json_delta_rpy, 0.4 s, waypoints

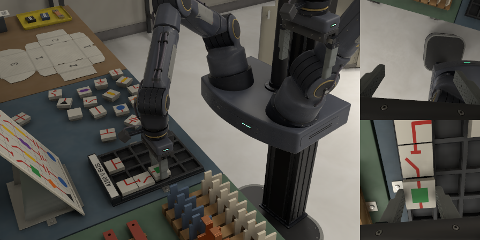R 528 69 46, 0 0 -100, -16 -99 0, 47. L 282 322 394, 0 0 -100, 0 -100 0, 110. Base. Camera 1010 849 850, -48 -66 -57, -80 60 -4

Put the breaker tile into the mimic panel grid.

{"right": {"position": {"x": 0.6, "y": 0.0, "z": -12.1}, "rotation": {"roll": 0.1, "pitch": -0.1, "yaw": 0.0}, "grip": 0.52}, "left": {"position": {"x": -0.4, "y": -0.3, "z": 0.2}, "rotation": {"roll": 0.1, "pitch": -0.1, "yaw": 0.0}}, "base": {"forward": 0.1, "left": 0.0, "turn_left": 0.0}}
